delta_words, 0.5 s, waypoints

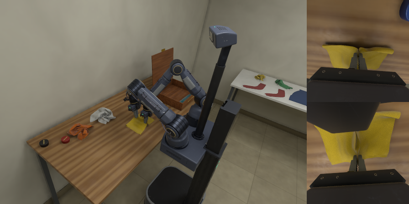R 40 963 1165, -2 100 0, 58 1 81, 4. L -39 962 1222, 22 96 -16, 58 0 81, 4. Base. Camera 1006, 6 55 83, 99 -11 0

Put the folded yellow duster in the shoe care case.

R right 1 up 100 near 1 tipaway 0 close 4 L left 1 up 101 away 1 tipaway 0 close 4 B500500500
